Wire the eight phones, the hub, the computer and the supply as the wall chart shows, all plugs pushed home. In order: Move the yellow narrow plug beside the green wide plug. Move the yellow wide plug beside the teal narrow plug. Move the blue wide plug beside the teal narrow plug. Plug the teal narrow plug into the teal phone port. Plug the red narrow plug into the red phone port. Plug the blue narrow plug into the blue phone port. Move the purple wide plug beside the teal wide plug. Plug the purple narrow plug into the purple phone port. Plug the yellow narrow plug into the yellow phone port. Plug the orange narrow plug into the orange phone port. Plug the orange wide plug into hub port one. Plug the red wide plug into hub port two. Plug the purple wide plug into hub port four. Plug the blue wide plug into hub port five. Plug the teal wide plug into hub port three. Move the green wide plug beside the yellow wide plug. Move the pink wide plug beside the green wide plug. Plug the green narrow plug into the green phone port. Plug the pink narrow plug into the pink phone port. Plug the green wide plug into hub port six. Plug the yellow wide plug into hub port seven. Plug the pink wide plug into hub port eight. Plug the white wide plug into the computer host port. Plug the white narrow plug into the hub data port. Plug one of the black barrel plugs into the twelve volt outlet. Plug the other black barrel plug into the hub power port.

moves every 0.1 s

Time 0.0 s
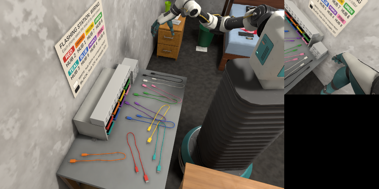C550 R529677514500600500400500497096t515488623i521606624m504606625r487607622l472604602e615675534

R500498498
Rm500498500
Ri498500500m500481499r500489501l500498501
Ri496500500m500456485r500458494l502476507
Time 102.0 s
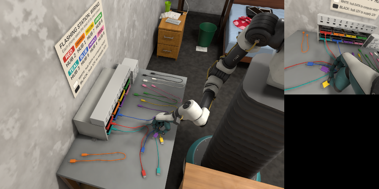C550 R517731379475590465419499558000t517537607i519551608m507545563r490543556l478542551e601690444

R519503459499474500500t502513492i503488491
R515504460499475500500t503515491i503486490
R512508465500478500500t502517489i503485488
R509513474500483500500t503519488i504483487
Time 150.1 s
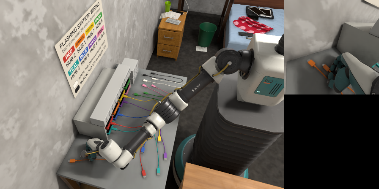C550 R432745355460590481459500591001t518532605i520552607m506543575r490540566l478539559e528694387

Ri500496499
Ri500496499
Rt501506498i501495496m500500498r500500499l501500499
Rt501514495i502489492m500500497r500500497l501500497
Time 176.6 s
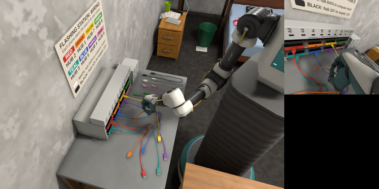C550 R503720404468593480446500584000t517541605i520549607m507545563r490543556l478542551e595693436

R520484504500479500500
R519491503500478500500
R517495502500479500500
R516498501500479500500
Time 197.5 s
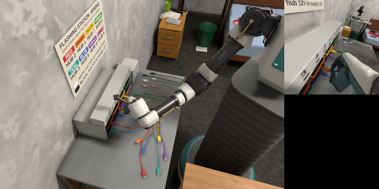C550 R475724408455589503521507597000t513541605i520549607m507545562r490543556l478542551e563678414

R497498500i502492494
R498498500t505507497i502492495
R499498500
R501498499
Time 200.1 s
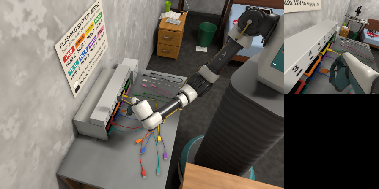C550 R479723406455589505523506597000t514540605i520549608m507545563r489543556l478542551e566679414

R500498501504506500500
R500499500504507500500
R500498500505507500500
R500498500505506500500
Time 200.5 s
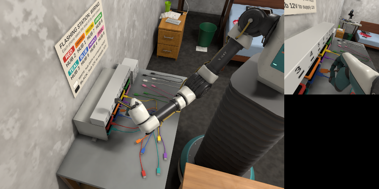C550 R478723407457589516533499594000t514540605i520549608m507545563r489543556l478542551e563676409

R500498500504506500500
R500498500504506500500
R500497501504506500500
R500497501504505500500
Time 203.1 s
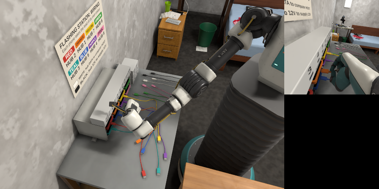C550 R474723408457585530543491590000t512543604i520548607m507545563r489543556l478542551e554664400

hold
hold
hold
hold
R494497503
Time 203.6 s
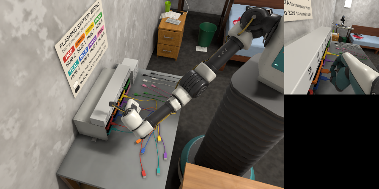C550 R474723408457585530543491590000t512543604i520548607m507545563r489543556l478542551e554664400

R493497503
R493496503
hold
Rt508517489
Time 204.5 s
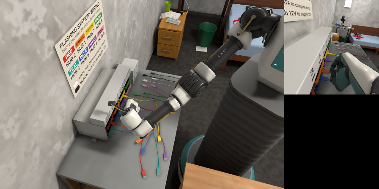C550 R473723409457585529543491590000t512543604i520549606m507544566r490543558l478541552e553663400

R502497500t503486503i498517501m500498508r500498505l501498505
R504498500t505485504i498517502m499500506l500499503
R504497500t506487504i498508501r500500502l500500502
R506495499500500500500t505493501i499501501r500500502l500500502
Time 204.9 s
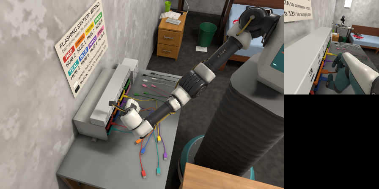C550 R474723409457585530543491590014t517526608i518566608m506544573r490540563l478540556e554665401

R508491497t501500499i499499500m500500501r500500502
R512486495t500503499i500499500r500500502l500500502
R516482494t499503499r500500502
R516484495
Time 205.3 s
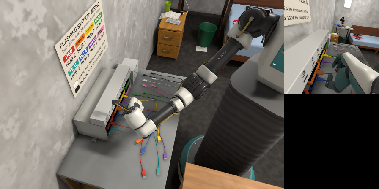C550 R479718407457585529543491590012t518528606i518566608m506544574r490540565l478540559e559671403

R513488497l501499501
R508493498
hold
hold
hold
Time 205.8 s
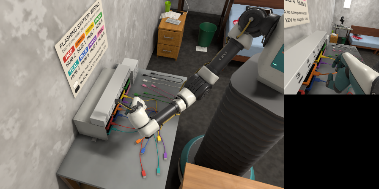C550 R481716406457585529543491590011t518529606i518566608m506544574r490540566l479539560e561673404

B500500501
B500500510
B500499527
B500499544
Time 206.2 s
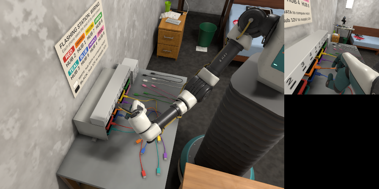C550 R481716397455585527538491592011t518529606i518566608m506544574r490540566l479539560e561673401

B500499554
B500499559
B500499557
B500499547
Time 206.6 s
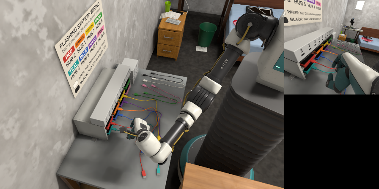C550 R484716370451585519522491597011t518529606i518566608m506544574r490540566l479539560e562673388

B500500531
hold
hold
hold
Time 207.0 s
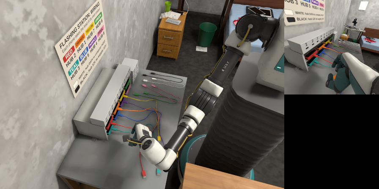C550 R485716364451585517519491598011t518529606i518566608m506544574r490540566l479539560e563673383

hold
hold
hold
R502498501
R504499503499497500500
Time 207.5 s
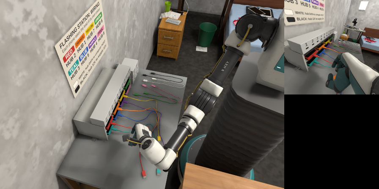C550 R485716365451585517519491598011t518529606i518566608m506544574r490540566l479539560e563673384

R507499506498492500500
R511500509497487500500
R514500512496484500500
R516501514496482500500
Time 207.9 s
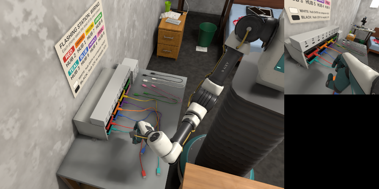C550 R489716367449586505502495600011t518529606i518566608m506544574r490540566l479539560e570682394

R516500514496481500500
R516501513496481499500
R516501513496482499500
R515501513497482499500
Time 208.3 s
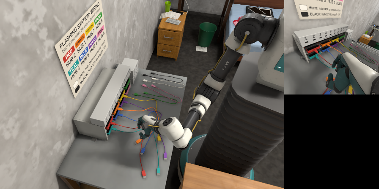C550 R495717372451586486475501597011t518529606i518566608m506544574r490540566l479539560e578690412

R515502513497481499500
R514508513496482498500
R514517512496483498500
R510527509498486498500
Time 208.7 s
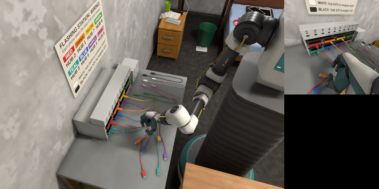C550 R501722377459586470450507586011t518529606i518566608m506544574r490540566l479539560e585692430

R507534506499491499500
R503530503499496500500
R502521501499498500500
R501509500
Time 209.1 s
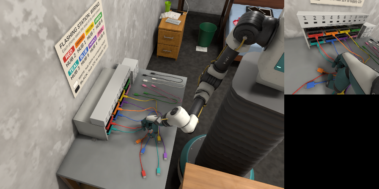C550 R503733379463586465443509582011t518529606i518566608m506544574r490540566l479539560e588692435

R501503500
hold
hold
hold
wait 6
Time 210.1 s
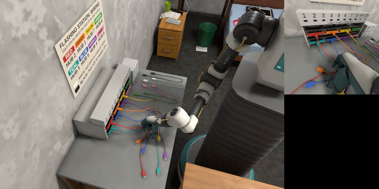C550 R503735379463586465443509581011t518529606i518566608m506544574r490540566l479539560e588692435

R500499498
hold
hold
hold
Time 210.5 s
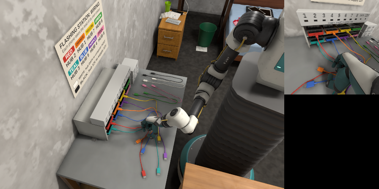C550 R503735378463586465443509581011t518529606i518566608m506544574r490540566l479539560e588692435

R495502496
R489506492
R483510488500501500500
R481512486
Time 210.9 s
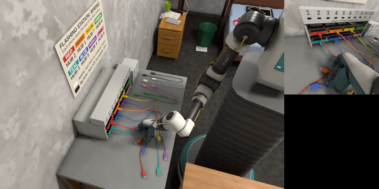C550 R498739375463586465443509582011t518529606i518566608m506544574r490540566l479539560e585692431

R482513487500501500500
R486513489
R492511493
R497508497
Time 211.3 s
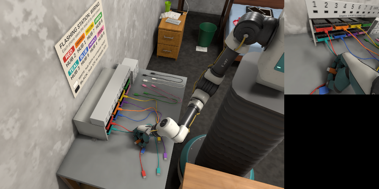C550 R492744371463586465444509582011t518529606i518565607m506544574r490540566l479539560e581691424

R500504500
hold
hold
hold
Rt500504500i500496501
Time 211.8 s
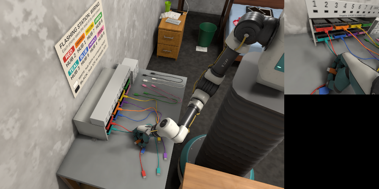C550 R492744371462586466444508582010t518529606i518564607m506544574r490540566l479539560e580691423

hold
Rt500504500i500496501
Rt500503500i500496501
Rt500499500i500500501
Rt500501498i500497499m500500499r500500499l500500499
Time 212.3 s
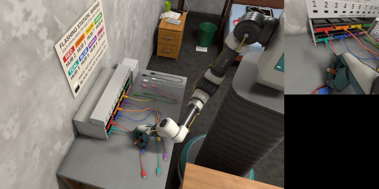C550 R492744372462586466444508582005t518532607i518561608m506544574r490540566l479539560e580691423

Rt501505497i501495498m500500497r500500497l500500497
Ri501494498l501500497
Rm500500497r500500497
Rt500505498m500500497r500500497l501501498
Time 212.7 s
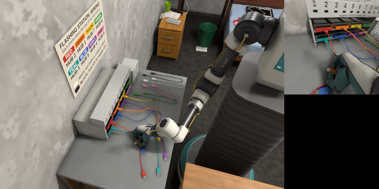C550 R492744372463586466444508582004t518533606i519560607m506544571r490540563l479539557e580691423

Rm500500497l500500498
Rt500506498m500500497r500500497l500500498
R499501497i501494498m500500497l500500498
R493500493m500500497r500501497l500501498
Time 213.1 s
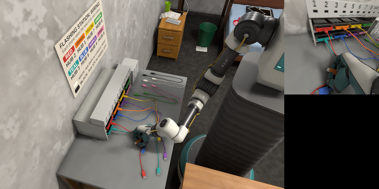C550 R492744371462586466444508582004t518533606i519560607m506544567r490540560l479539554e580691423

R488500490
R486500489m500501497r500501498l500501498
R490500492
hold
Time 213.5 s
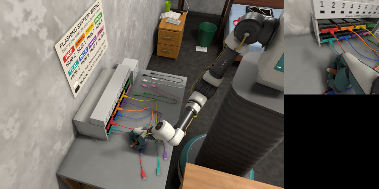C550 R487744368463586465444509582004t518533606i519560607m506545563r490541557l478541551e576690418

Rr500501499l500501499
R501500500
hold
Rt500503499i500497499
Rt500500499i500499500
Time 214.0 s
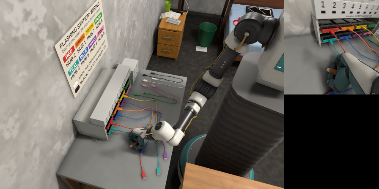C550 R486744367463586465444509582004t518533606i519560607m506545563r490542556l478542551e576690418

Rt500498500i500502500
Rt500496500i500504500
hold
hold
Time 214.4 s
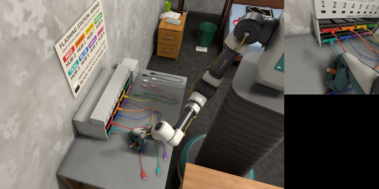C550 R486744367463586465444509582009t518529606i519562606m506545563r490542556l478542551e576690418

Ri499503501
Ri499503501
Ri499503502
Ri500503502
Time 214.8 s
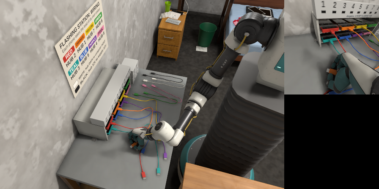C550 R486744367463586465444509582010t518529606i519563606m506545563r490542556l478542551e576690418

Ri500504502
hold
hold
R504498503501499501500
R509496505501497502500i499503502
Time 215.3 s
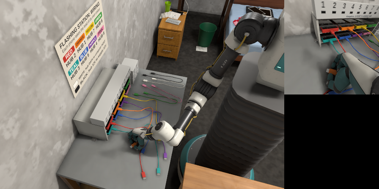C550 R487744368462586466443508582011t518529606i519565608m506545563r490542556l478542551e577690418

R512496507500495503500
R513497507500495503500m500500501r500499501l500499501
R510500505500496502500i500499499m500499505r500499502
R505503502500498501500i500498499m500500506r500499506l501498505
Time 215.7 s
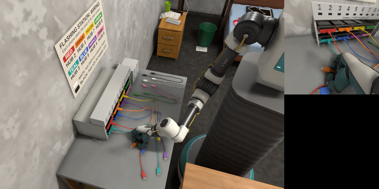C550 R491744370462585464438506578012t518529606i518566609m506544565r490541557l478541551e581691424

R502504501m500500506r500499505l501499503
Rm500500505
Rt498500501r500500502l500500502
Ri499500500r500500502l500499503
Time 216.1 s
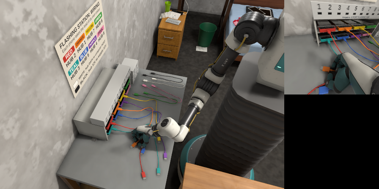C550 R491744370462585463437505578011t519529606i518565608m506544571r490540562l479540554e581692425

Rt499505500i500495500m500500503r500500504l500499506
R502502499l500500504
R502502498i501495500
Rt500502500i501495500
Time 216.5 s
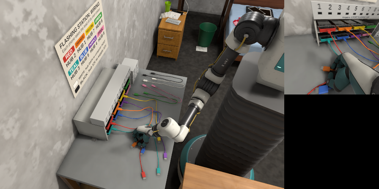C550 R492744370462585464437505578004t518533606i518560608m506544574r490540566l479539560e581692425

Ri500495500
Rt500502500i500495500
Rt500503500i500495500
Rt500502498i500497498m500500499
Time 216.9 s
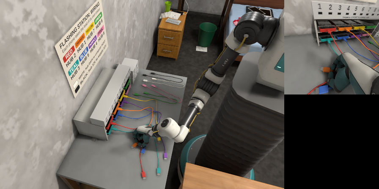C550 R492744370462585464437505578001t518534607i519556608m506544575r490540566l479539560e581692424

Rt501511494i502490494m500500497r500500498l500500498
Rt502518489i504484489r500500497
Rt502520488i504482488m500500497l501500497
Rt502520487m500500497r500500497
